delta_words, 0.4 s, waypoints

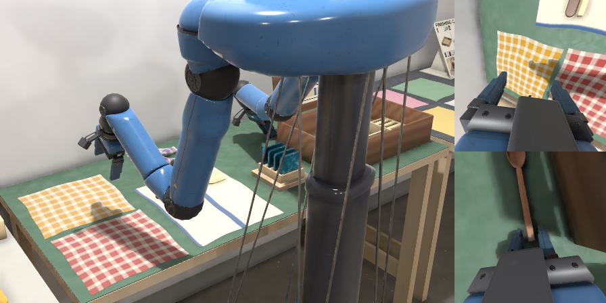R 156 851 2010, 49 84 23, 54 -8 -84, 32. L -359 714 1461, -25 90 35, 53 43 -73, 94. Base. Camera 1678, 0 42 91, 100 1 0

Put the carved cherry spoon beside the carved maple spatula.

R right 7 down 10 away 5 tipaway 1 tipleft 1 L right 0 B500500500
